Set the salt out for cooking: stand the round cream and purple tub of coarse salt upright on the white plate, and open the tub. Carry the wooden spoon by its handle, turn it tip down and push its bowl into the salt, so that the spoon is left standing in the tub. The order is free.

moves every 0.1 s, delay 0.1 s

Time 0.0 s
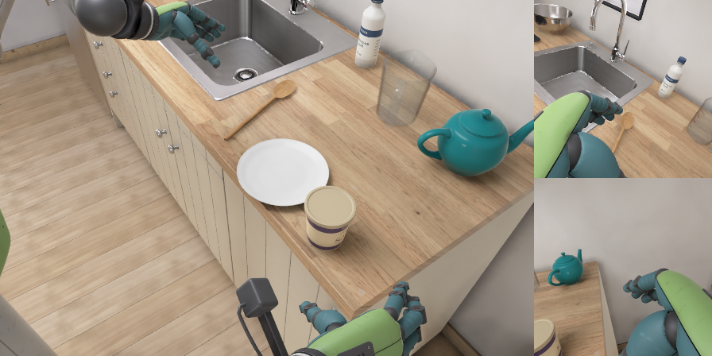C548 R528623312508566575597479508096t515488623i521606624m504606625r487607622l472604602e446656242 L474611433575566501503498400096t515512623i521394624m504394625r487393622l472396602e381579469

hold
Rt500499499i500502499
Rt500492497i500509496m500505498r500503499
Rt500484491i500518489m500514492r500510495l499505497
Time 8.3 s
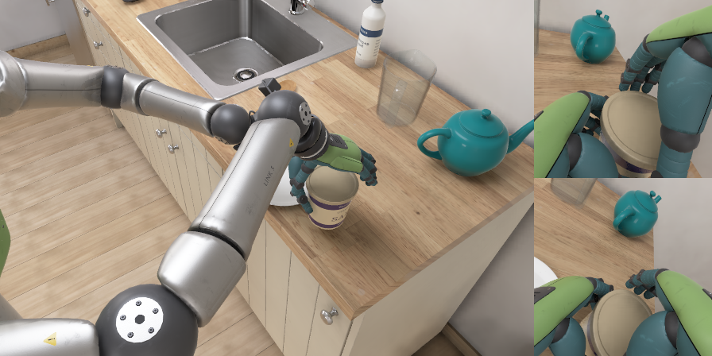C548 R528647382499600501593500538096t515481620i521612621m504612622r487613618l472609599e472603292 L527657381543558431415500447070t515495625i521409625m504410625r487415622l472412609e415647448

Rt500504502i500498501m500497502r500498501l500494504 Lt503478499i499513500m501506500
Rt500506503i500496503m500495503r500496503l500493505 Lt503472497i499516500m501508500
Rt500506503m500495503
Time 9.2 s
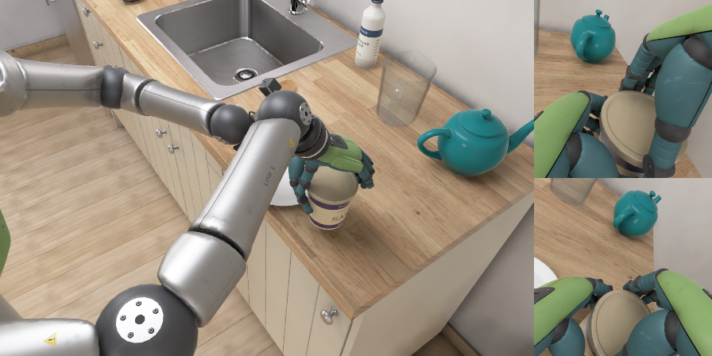C548 R528647382499600501593500538096t515491624i521606624m504601625r488602622l472603603e472603292 L527657381543558431415500447069t515494625i521410625m504411625r488416622l472414609e415647448

Rm500495500
Rt500510502i500494502m500498500l500499500
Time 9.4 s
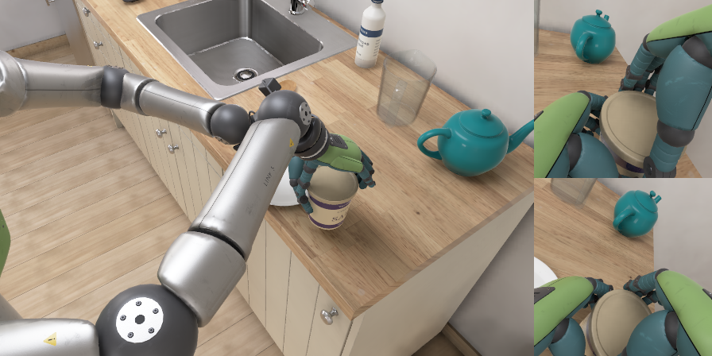C548 R528647382499600501593500538096t515491624i521606624m504599625r488599622l472605602e472603292 L527657381543558431415500447069t515494625i521410625m504411625r488416622l472414609e415647448

Rt500522504i499488504m500495501l500499501
Rt500532503i499484504m500492500
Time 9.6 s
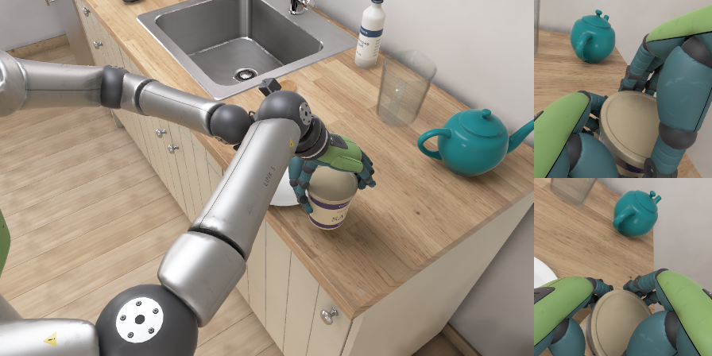C548 R528647382499600501593500538093t515494624i521605625m504599625r488598622l472604602e472603292 L527657381544558431415500447069t515494625i521410625m504411625r488416622l472414609e415647448

Rm500491500l500502499
Rt500529501i499484504m500489500r500495501l500501500
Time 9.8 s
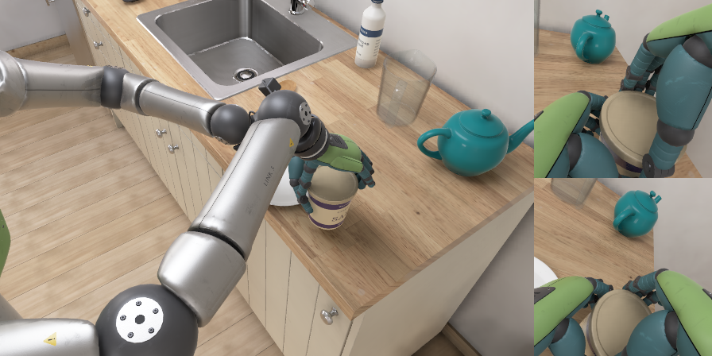C548 R528647382499600501593500538090t516496625i521604625m504600625r487599622l472604602e472603292 L527657381544558431415500447069t515494625i521410625m504411625r488416622l472414609e415647447

Rm501488500l500499500
Rt499527501
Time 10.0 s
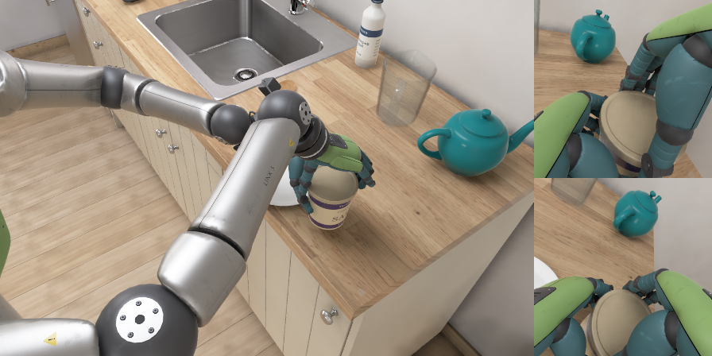C548 R528647382499600502593500538090t516497625i521604625m503599625r487598622l472605602e472603292 L527657381543558431415500447069t516494625i520410625m504411625r488416622l472414609e415647447

Rl500498501
Rt499528501l500497502
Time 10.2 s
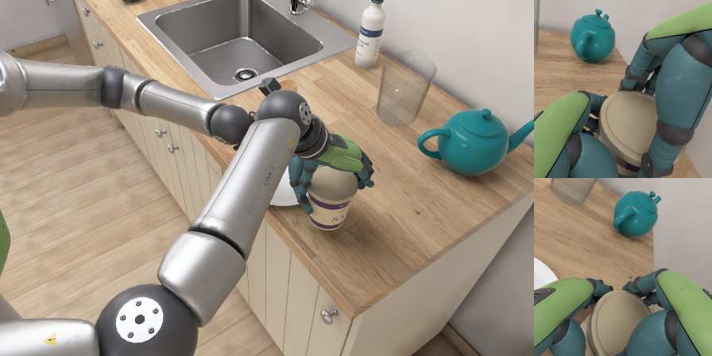C548 R528647382499600502593500538090t516497625i521603625m504599626r487597622l473601604e472603292 L527657380543558431415500447069t516494625i520410625m504411625r488416622l472414609e415647447

hold
Rr501497500l500498501
Lt501470496i500518500m501508500r500502500
R500500500
R500497500
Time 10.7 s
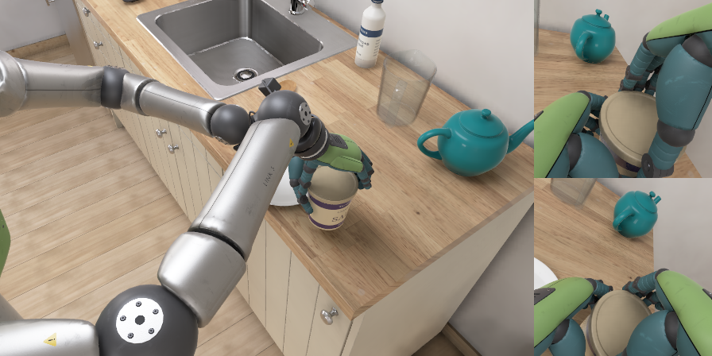C548 R528647382499600502593500538089t516497625i521603625m504599626r488597622l473598606e472603292 L527657381543558431415500447069t516494625i521410625m504411625r488416622l472414609e415647448

R500494500
R500492499
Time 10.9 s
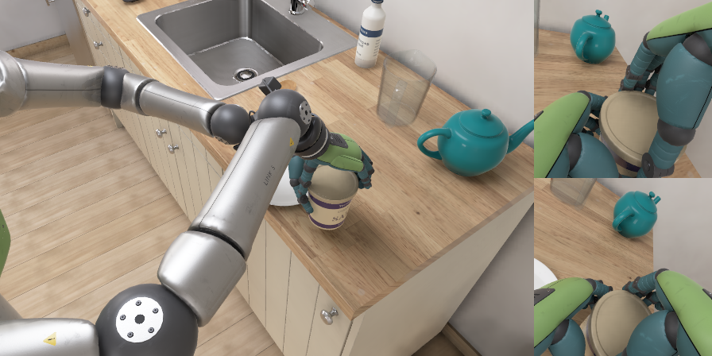C548 R528646382499600502593500538089t516497625i521603625m504599626r488597622l473598606e472602292 L527657381544558431415500447069t517494625i521410625m504411626r488416622l472414609e415647448

R500489499t497528501r500496500
R500483500 Lt499470496r500501500
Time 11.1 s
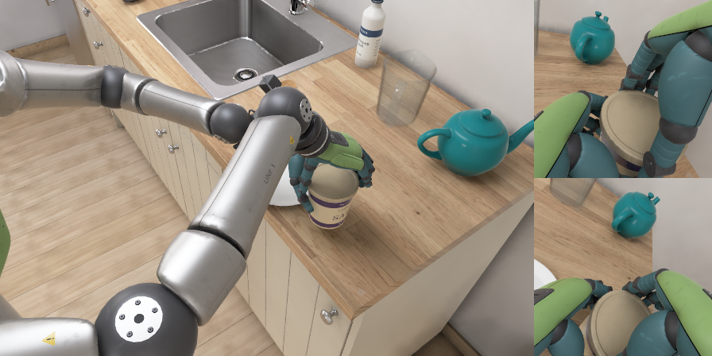C548 R528645382499600501593500538089t516497625i521603625m504599626r488597622l473598606e472602292 L527656380544558431415501447069t517494625i522410625m505411626r488417622l472414609e415647448

R500478500
R500476501e500480500 Lt495470496
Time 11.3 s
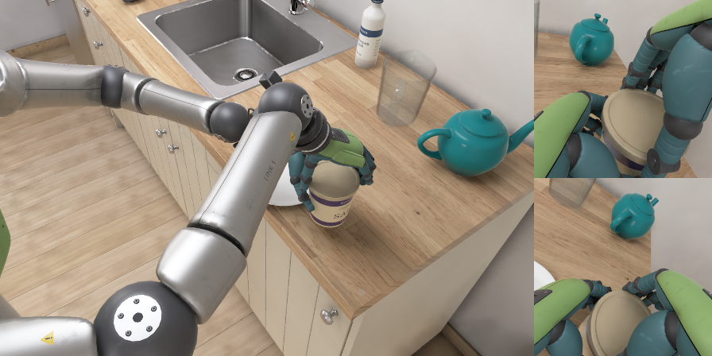C548 R528641382499600501593500538088t515497625i521601626m504599626r487597622l473598606e472600292 L527655381544558431415501447068t518494625i522410625m504411626r488416622l472414609e415647448

R500479500i499488502r501495501e500477500 Lt499468495m500510498r500504500
R500490500e500487500 Lr500504500l500501500
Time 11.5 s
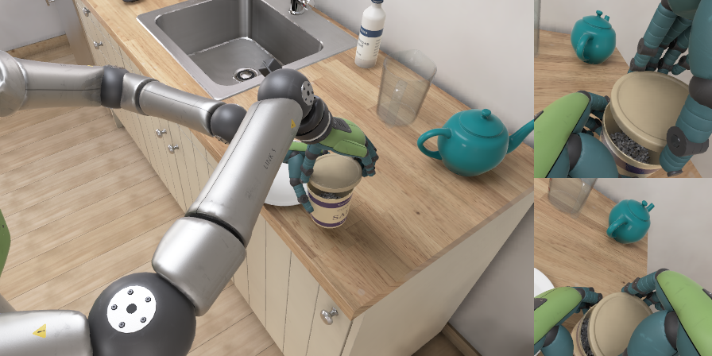C548 R528636382499600502593500538088t514496625i522601626m504598626r487597622l473598606e472595292 L527657381544558431416500446068t514493624i521410625m504410626r487415622l472414609e415647448

hold
Rt502529502m501490500r500497500
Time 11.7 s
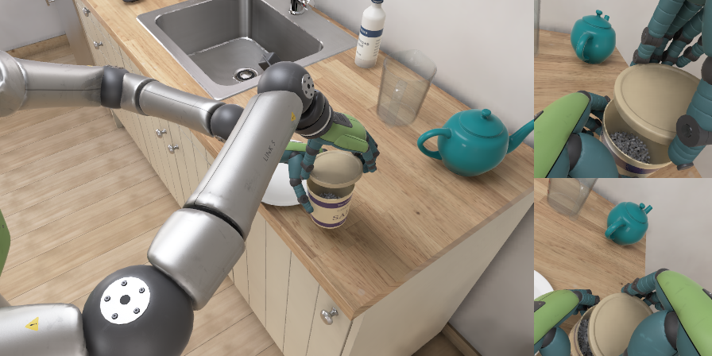C548 R528636382499600501593500538088t513496625i522601626m503598626r488596622l473598606e472594292 L527657381544558431415500447068t516493624i521410625m504410625r487416622l472415609e415647448

L500499500
hold
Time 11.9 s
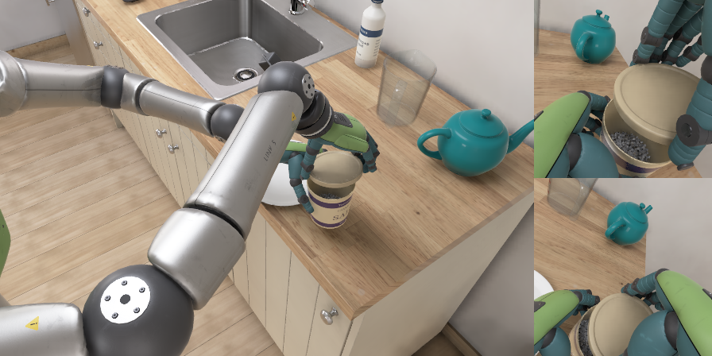C548 R528636382499600501593500538089t514495625i522600626m503597626r487596622l473598606e472594292 L527657381543558431415500447068t516493624i521410625m504410625r487416622l472415609e415647448

hold
hold
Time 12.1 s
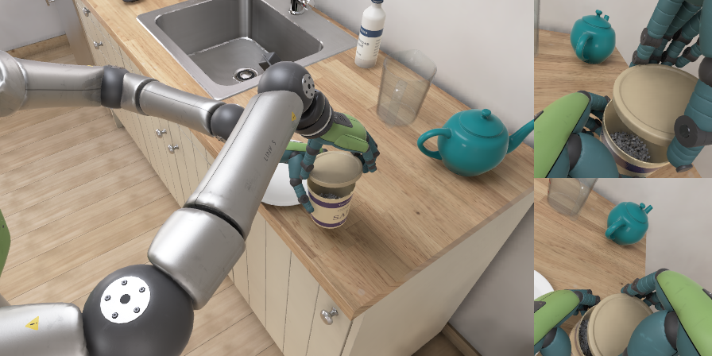C548 R528636382499600501593500538089t514495625i522600626m503597626r487596622l473598606e472594292 L527657381543558431415500447068t516493624i521410625m504410625r487416622l472415609e415647448

Rt502528502i498492502m501492500 L497500505500499500500t501471496m500510499
R501500499t502524502i498494501m501494499r500498500 L493500511500497500500t500475497i500516499m500509499
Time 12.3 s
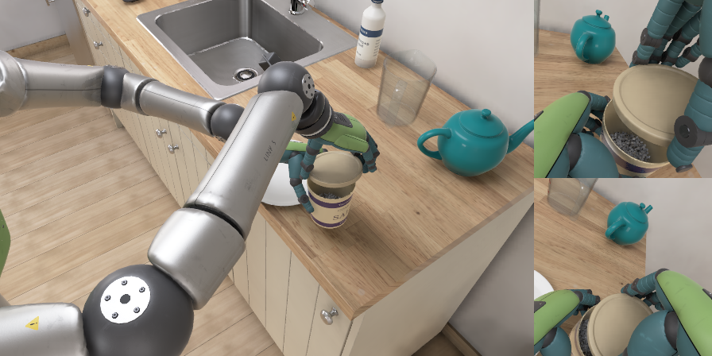C548 R528636382499600501593500538089t514495625i522600626m503597626r487596622l473598606e472594292 L527657381544558432416500446068t516493624i521410625m504410625r487416622l472415609e414647448

R506501495t502521502i498495501m501494500r500499500 L488499518500495500500t500477498i500514500m500508500r501503500
R512504491501500500500t501519502i498496501 L485499523500493500500t500479498i500513500m501507500
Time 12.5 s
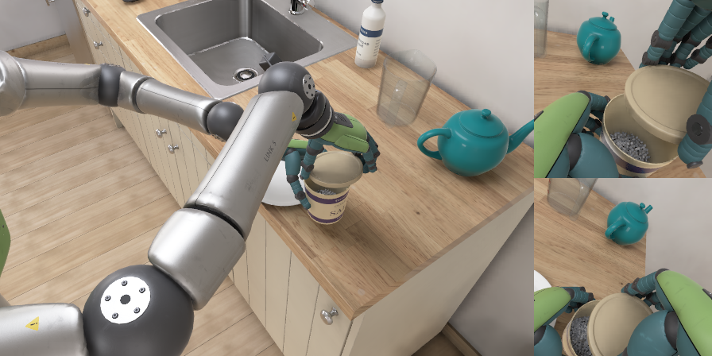C548 R529636381499600501593500538089t515495625i522601626m503598625r487596622l473598606e472594292 L524657385546558433418500443068t516494624i521410625m503411625r487416622l472415609e411646450

R520511486t501517502m502494500 L483500527500492500500t500480498i499512500
R525519482502500501500t500516502i498496501 L482500528500492500500t500481499r500502500
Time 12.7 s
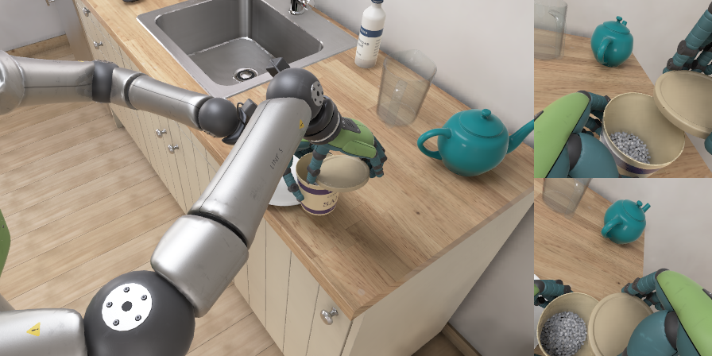C548 R533638378499600502593500538089t516496625i521601626m503598625r487596622l473598606e473596290 L521657391550558436422500438069t516494624i521410625m504410626r487416622l472415609e406645453

R524530483t500515502 L481500529500492500500i499511500m500506499
R519540486502500501500t500514502i498496501 L482501529500492500500t500482499e476486515
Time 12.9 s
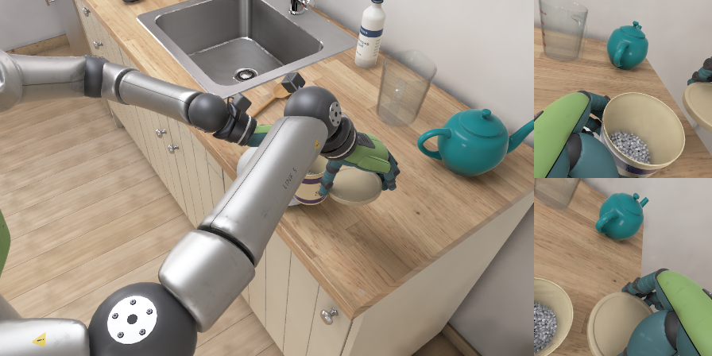C548 R539644375498600504593500538089t516496625i521601626m504598625r487596622l473598606e473600289 L517657398554558440425500433069t516495624i521410625m504410626r487416622l472415609e400644455

R511546492i498497501m501494500 L482502529500492500500
R506546495501501500500t499513502e498522500 L483503527500493500500t501482499
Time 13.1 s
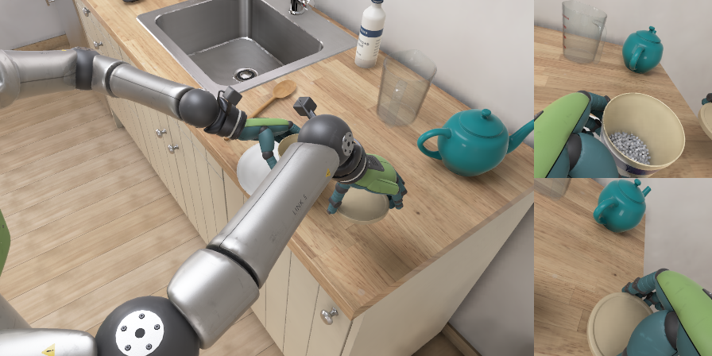C548 R542654373497600505593501538089t516496625i521601626m504598625r487596622l473598606e473606289 L513658404558558443430500429069t515495624i521410625m504410625r487416622l472415609e395640459

R503541498i499497501e498519501 L484505523500494500500
R502534499501500500500e497517502 L487506520500494500500i500510500
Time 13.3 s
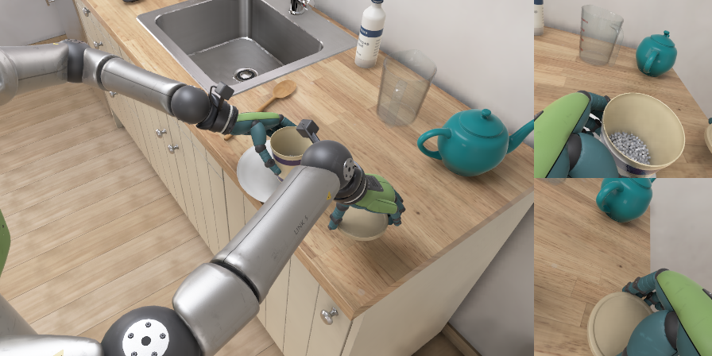C548 R543663372497600505593500537090t516496625i521602625m503599625r487596622l473598606e472610289 L509659410561558446433500425069t516495624i521410625m504411625r487416622l472415609e390638461

R501525499 L490505515500496500500
R501516499 L494504510500497500500
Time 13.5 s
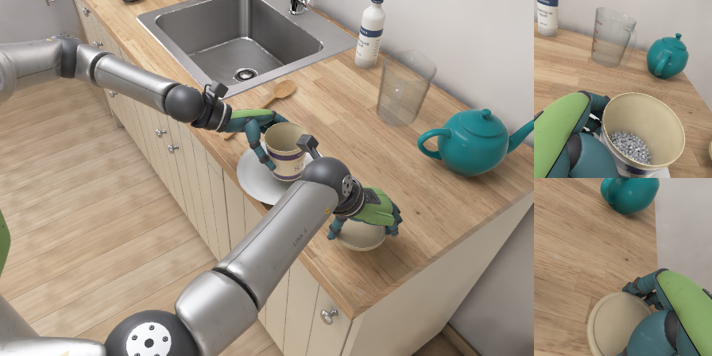C548 R543669372497600506593501537090t516496625i521602625m503598625r487596622l473598606e471613290 L507660413562558448436500423069t516495624i521410625m504410625r487416622l472415609e387636462

R501508500 L497502505
hold
